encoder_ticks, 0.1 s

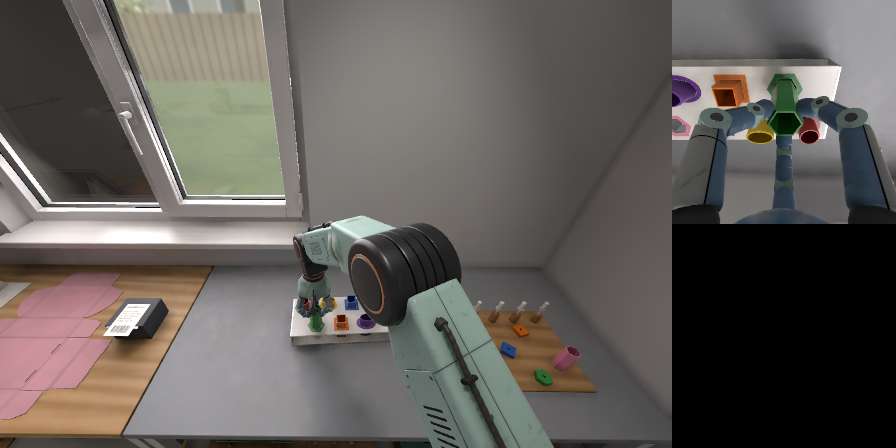R joints -28 48 75 -2 52 -35, 528 292 140, -1 1 -100, 42 91 0, 27, tips 0 -20 146, 19 11 146, -19 11 147. Torso joints 310. Base. Camera 57 213 799, 81 3 -58, 4 -100 0
1727,2597,2905,2022,2645,1646,27,0,-20,146,19,11,146,-19,11,147,310,0,0,2048

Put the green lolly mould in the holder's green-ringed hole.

1727,2609,2907,2022,2631,1646,12,0,-12,143,9,6,142,-8,4,141,310,0,0,2048
